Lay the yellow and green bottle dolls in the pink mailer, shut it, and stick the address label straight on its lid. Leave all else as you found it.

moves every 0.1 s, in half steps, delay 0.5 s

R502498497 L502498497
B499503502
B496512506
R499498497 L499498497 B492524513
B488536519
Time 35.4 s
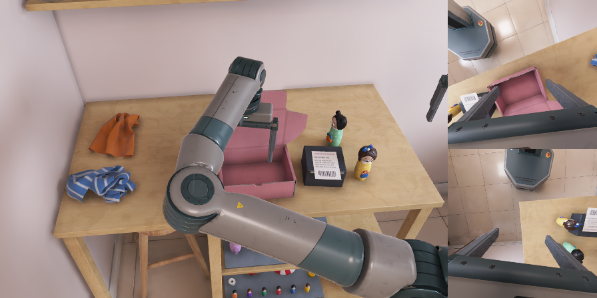C545 R659684458500600500401500515128e731629413 L512697439500600500401500515128e484641359

B485546525
B482554529
B480559532
B479562533
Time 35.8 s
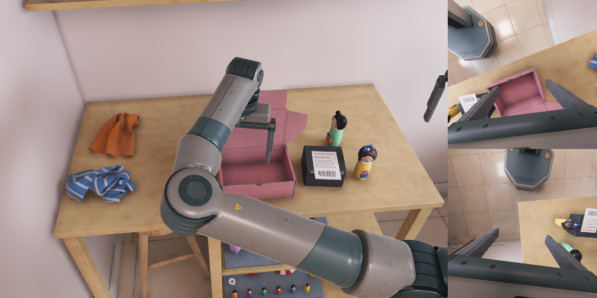C545 R657684458500600500401500514128e728629414 L510696438500600500401500514128e482641358

B479562533
B480560533
B481555531
B484549527
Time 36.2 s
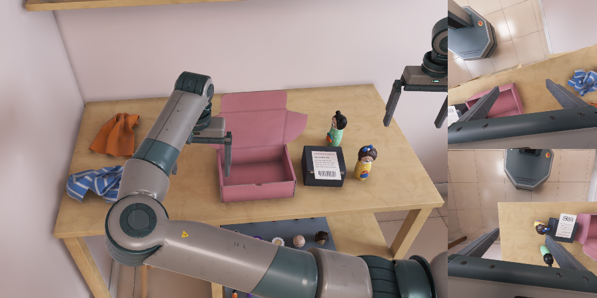C545 R623684454500600500400500506128e703629416 L478697423500600500400500506128e461642343

B487539521
B491528515
B495516509
hold
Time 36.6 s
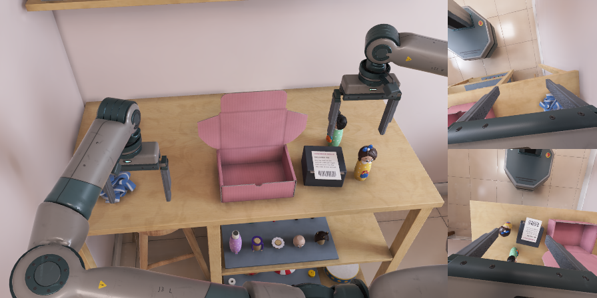C545 R583684446500600500400500497128e666629416 L441697401500600500400500497128e432641321

hold
hold
hold
hold
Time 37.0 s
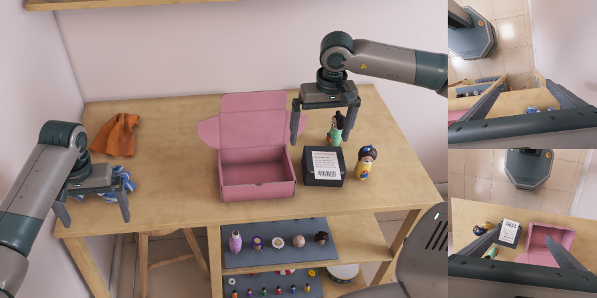C545 R560684440501600500400501491128e642629414 L421697387501600500400501491128e414641304

hold
hold
hold
hold
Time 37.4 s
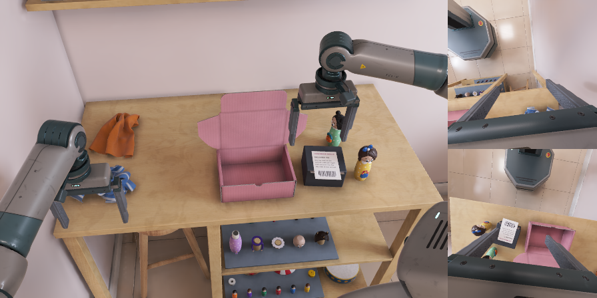C545 R560684441500600500400500491128e640629414 L421696387500600500400500491128e413641303

hold
hold
R519492499503514506460 L523474528520524493460
R537486503505526512500 L547450558538548487460
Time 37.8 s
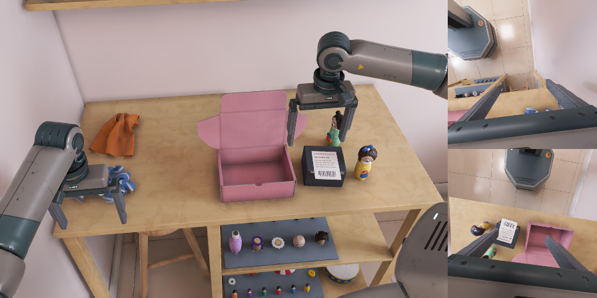C545 R559684440500600500400500491128e639629414 L421697387500600500400500491128e413641303

R550484506505538519500 L568428586557568482460
R552486507504542521500 L575422597564576482460
R552492507503548523500 L576422600570580483467
R551496509502550524500 L573424601575578483500
R553500508503552527500 L571424597580576486500
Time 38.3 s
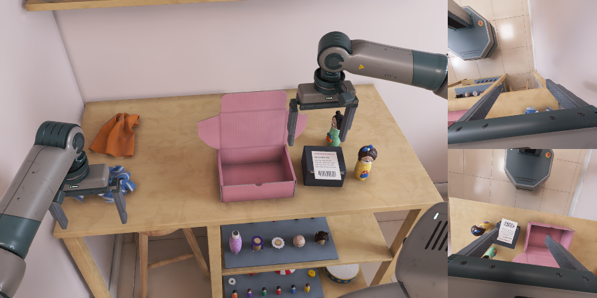C545 R560684440500600500400500492117e640629414 L421696388501600501400501493128e413642303

R554502506500552528500 L571424593584572487500
R554504506499552530500e601520474 L570426587589566490500
R553506508496552530500e598524472 L566428581592560489500
R553508508495552532500e595526468 L559432569598548488500
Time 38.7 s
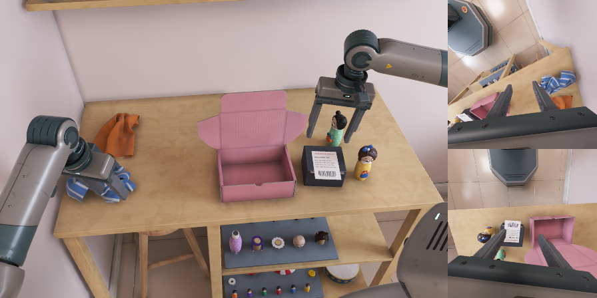C545 R568682441489599504402489515088e655629412 L433685402518594530407507535055e411649302

R553510508492552533500 L553436559602538483500
R554512506491550532500 L549444552604522477500
R552512507490548533500 L542452550598506472500
R547512507489544531500 L541462557582494467500e510622515
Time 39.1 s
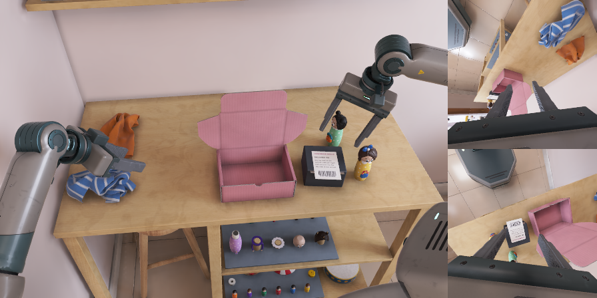C545 R576682443476597511413474543088e671631408 L445673418544571555430489570055e409658303

R543512506490538529500 L538468566561486466500e513604538
R541512505489534526500 L540476574544482465500e517596558
R536514505490530524500 L540480582526482467500e521594582
R535514504489530523500 L544484586516484468500e526586594
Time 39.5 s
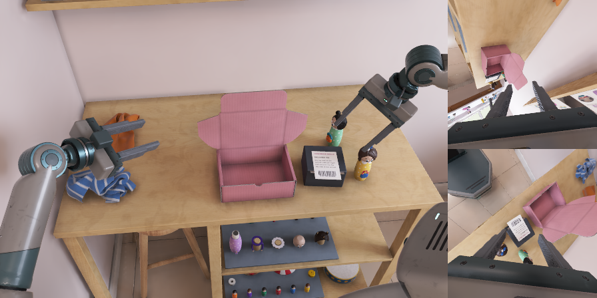C545 R584684444463592517436462567088e687636402 L454662429564531570445454570055e408674303

R535514504489528523500 L545484589508488470500e526564601
R536516505489528523500 L549490591498492476500e522530601
R536518505488528525500 L552494593487498483500e517496602
R536520505487530527500 L552498593477504491500e515476601
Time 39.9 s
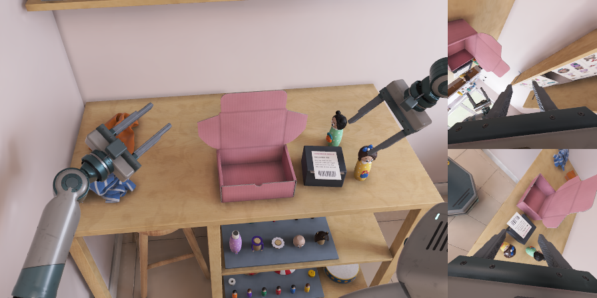C545 R591686445454586521458458580088e700643396 L459657438563493577435442548055e410692307

R538524506483532529500 L549510587466514506500e516460604
R540528507482532531500 L541524577454522519500e520450609
R543534509480532535500 L530540559443528534500e521432610
R543538509480532535500 L518552536433532547500
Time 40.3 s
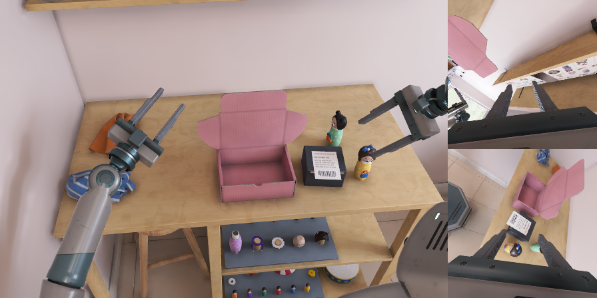C545 R596688446447581525478458588088e708648391 L466655452554475581421451537055e414704322

R543546509477532535500 L505560512427534557500
R543552509477532535500 L489568491425534565500
R540558512477530535500 L475576476424530571500
R537564512479526532500 L460582465424526578500
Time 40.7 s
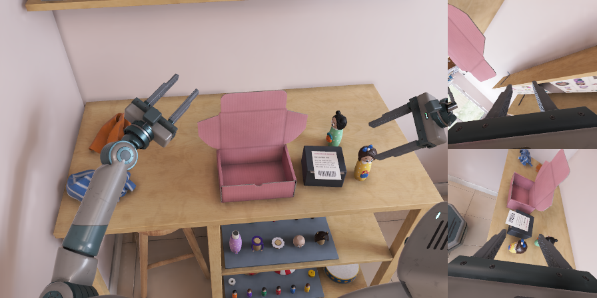C545 R603693448438573529503465594088e716655384 L475656468558487581423458548055e417699339

R531564511482520527500 L448584451428524583500
R524564510488516521500 L434584438432524585500
R518560508491510516500 L424580428438526582500e555414560
R512560507494508510500 L419574420444528576500e541414538
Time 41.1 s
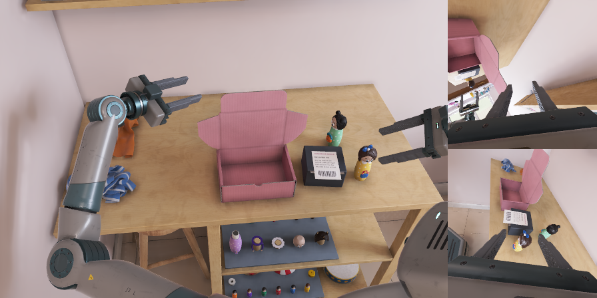C545 R610700450430564533526480594088e724663375 L477665473569534564447463576055e422685357

R508550507 L431558432457524558500e525432517
R503532502 L455536455473516538500
L478516478
hold
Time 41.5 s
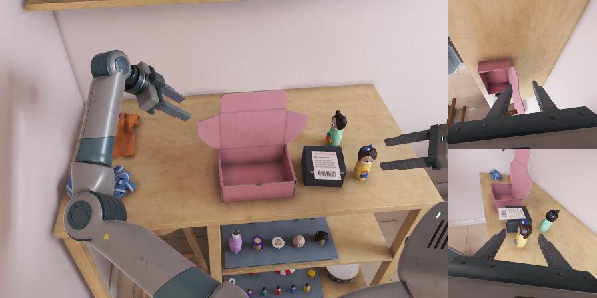C545 R615711452425555536540495591088e728671369 L469679467550581532474479594055e432668372

hold
hold
hold
hold
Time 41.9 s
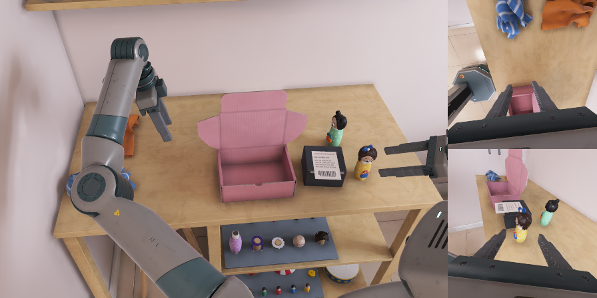C545 R617720453423553537543500590088e729675368 L458690457520598503491498600055e436656376

R499496497 L500498496
hold
hold
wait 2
R481510505 L501498498
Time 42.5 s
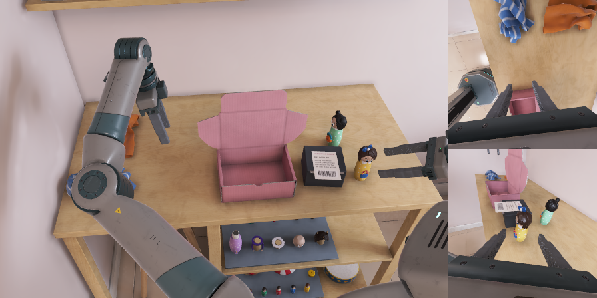C545 R617720453424553537543500590088e729675368 L457690456517599501492500600055e437656376

R463522511
R450532515e468504551
R449532516
R454530515
R459524515
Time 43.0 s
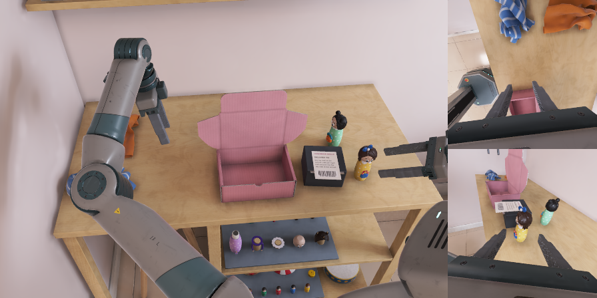C545 R617720453424553537543500590088e729675368 L457690456517599501492500600055e436656376

R473516510500500500500
hold
R496502500
hold
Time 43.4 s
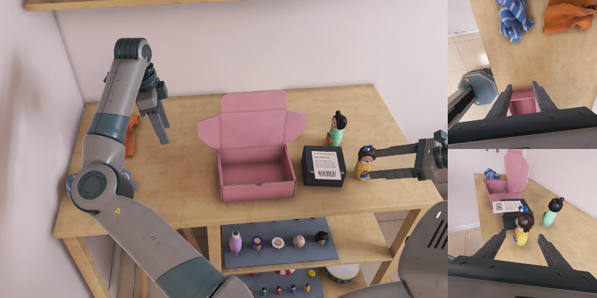C545 R611724455424553537543500590088e725675374 L457690456517599501492500600055e437656376

hold
hold
R501498498500500500460
R501498498500500500460
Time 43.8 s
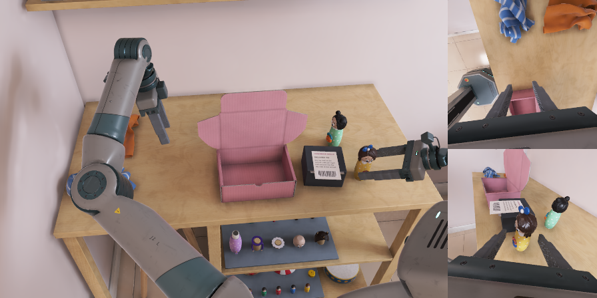C545 R605728458424553537543500590088e721676379 L457690456517599501492500600055e437656376

R501498498500500500460
R499498497500500500460
R499498497500500500490
R499498497500500500490
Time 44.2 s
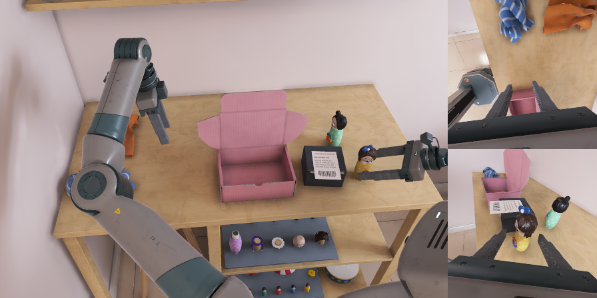C545 R605728458424553537543500590088e721676380 L457690456517599501492500600055e436656376

R497482498500500500490
R494452499
R485416498496504502500
R473388498489508503500e485446517 Le504498505
R455378497475516506500e473428530
R438374496462526510500e459416543
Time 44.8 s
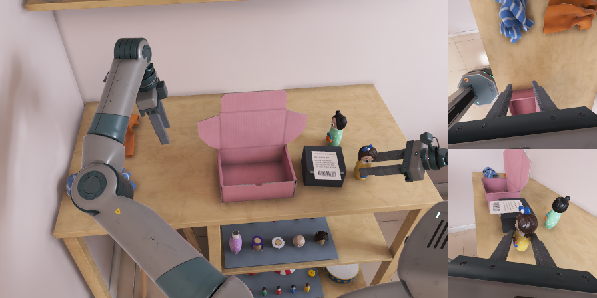C545 R605728458423553537543500590049e721676380 L457690456517599501492500600055e437656376

R421384496448536514500
R410400496438544515500
R403422496433552516500
R395444497427558518500
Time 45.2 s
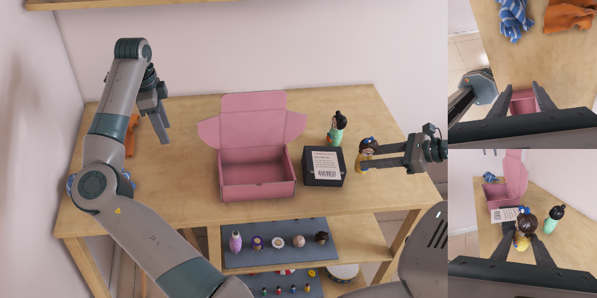C545 R603718458424553537545503589049e721672380 L457690456517599501492500600055e437656376

R391464496426562519500
R386484496423566520500e387434566
R385500495423570520500e378438563
R382514496423572520500e372446560
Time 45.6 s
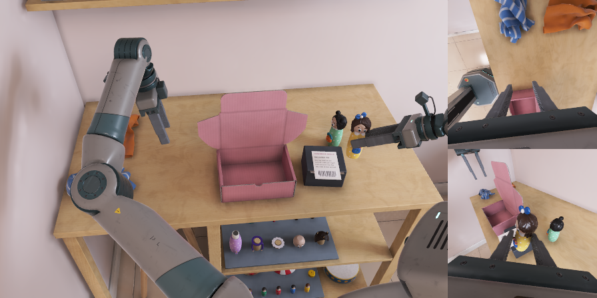C545 R592699458426558535558528576049e713658388 L457690456517599501492500600055e437656376

R382524496424574518500
R382532496427576518500
R382540496427578518500
R380548495430580517500
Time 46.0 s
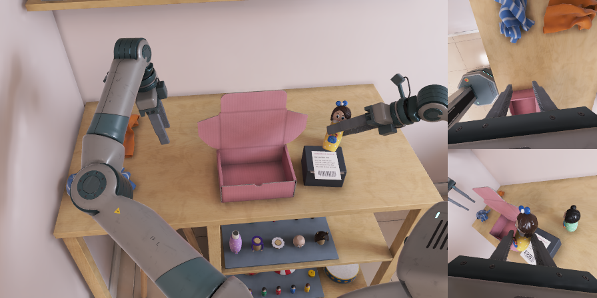C545 R574692458431564534573559535049e697646399 L457690456517599501492500600055e436656376

R380552495433580516500e349496537
R380556495438580515500e348502529
R383556494444574513500e352510522
R390552494454562510500e363520517
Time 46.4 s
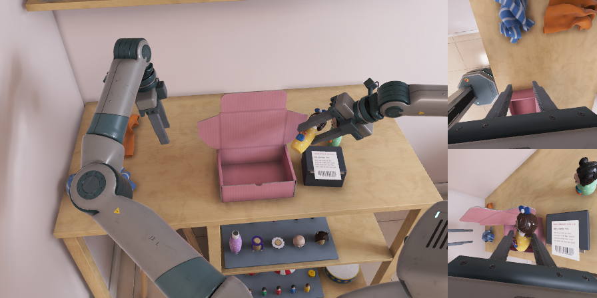C545 R554695458437571531568570476049e676637409 L457690456517599501492500600055e436655376

R407542497465548508500e385524511
R441526498481528505500e424518507
R471510497491514504500
hold
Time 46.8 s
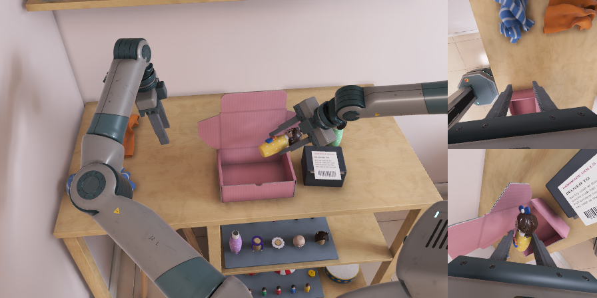C545 R536703458443577529543558431049e653636416 L457691456517599501492500600055e436656376

hold
hold
R501526503
R499554509
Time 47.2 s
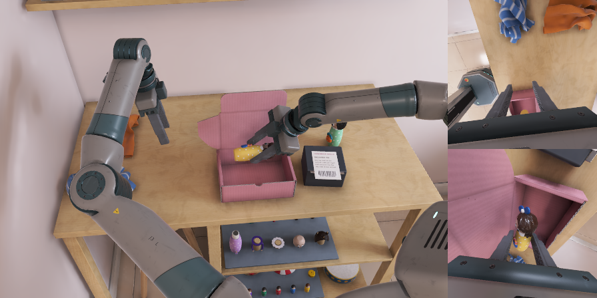C545 R517712458449581527511537408049e633638418 L457691456517599501492500600055e436656376

R499576513
R500580516
R500574516
R501566514
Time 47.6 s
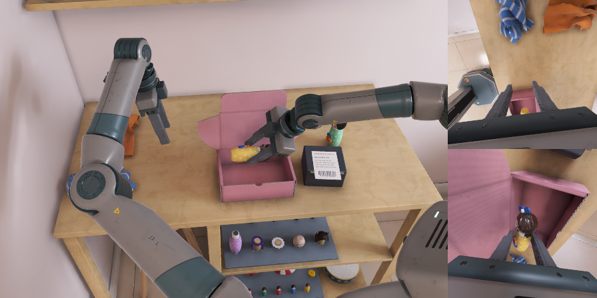C545 R516712458448581527508536407049e632638418 L457690456517599501492500600055e436655376

R501554514
R501546510
R501530505
hold
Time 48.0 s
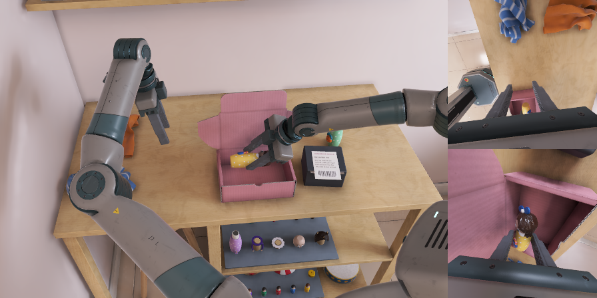C545 R516721460448581527509536407049e630645420 L457690456517599501492500600055e436655376

R503502499
hold
hold
hold
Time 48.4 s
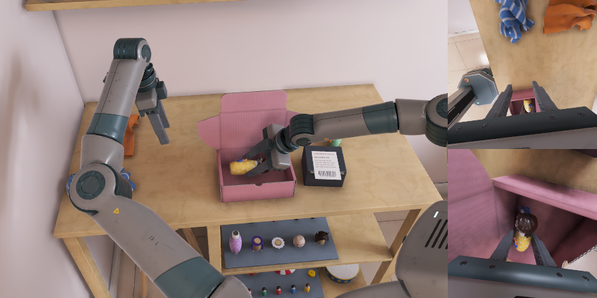C545 R516733463448581527509536407049e629652421 L457690456517599501492500600055e436655376

hold
hold
R504496498
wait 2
R504498498500500500510
R501498498500500500508
hold
R501498498
hold
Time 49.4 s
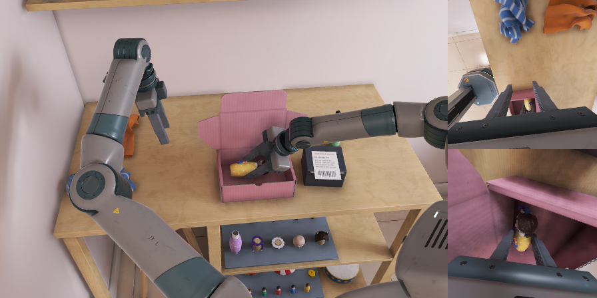C545 R516735463448581527508536407049e629653422 L457690456517599501492500600055e436655376

hold
R518474490e511480497
R534448481
R548416473
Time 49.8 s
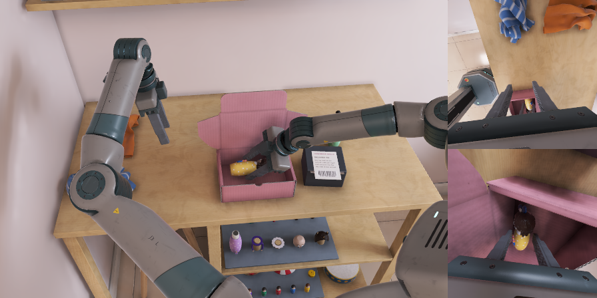C545 R516735463448581527509536407057e629653422 L457690456517599501492500600055e436655376

R557396466497500501500
R563378467495500504500
R569368473494498506500
R578364485492498509500
